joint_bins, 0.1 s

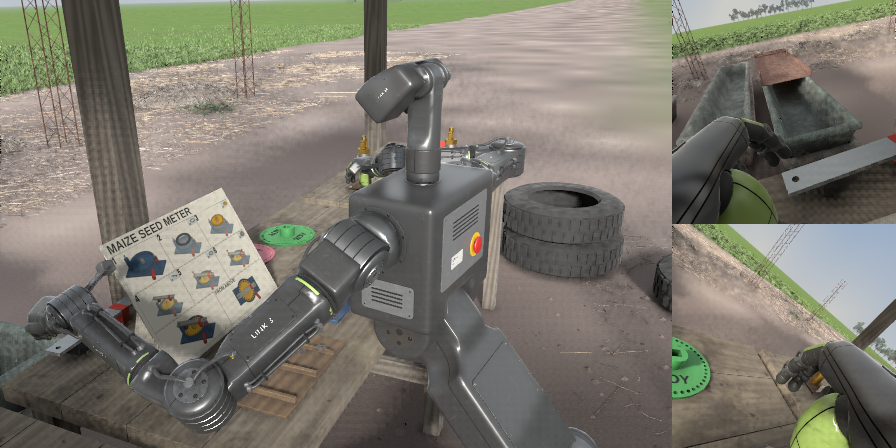R joints 110 93 -110 131 26 -71 80, 453 -452 189, 41 -24 -88, 76 -44 47, 61, tips 15 9 124, 24 84 126, 6 85 125, -10 40 66, -21 39 60. L joints 26 57 -11 86 74 -47 17, 587 413 106, 34 -44 -83, -94 -21 -27, 64, tips 15 -7 124, 23 -86 125, 6 -86 125, -10 -40 66, -21 -39 60. Torso joints 378. Base. Camera -461 993 714, 53 -77 -35, -83 -56 -2

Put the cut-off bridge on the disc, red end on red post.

128 128 128 128 128 128 128 162 128 128 128 128 128 128 128 128 128 128 128 128 128 128 128 151 116 119 101 131 113 117 171 128 128 128 128 128 128 128 128 128 128 128 128 128 128 128 128 128 128 128
